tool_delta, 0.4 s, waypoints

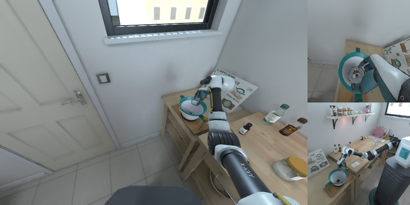R 306 482 556, -27 95 -12, 1 12 99, 34, tips 16 14 124, 15 80 125, 7 45 62, -10 43 56, -22 41 51. Base. Head 0 41. Camera 719, 0 66 75, 100 0 0

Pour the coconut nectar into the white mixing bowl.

R517480491507510490485t501513499i501487499m500500500r500500500l501500500 B500500500
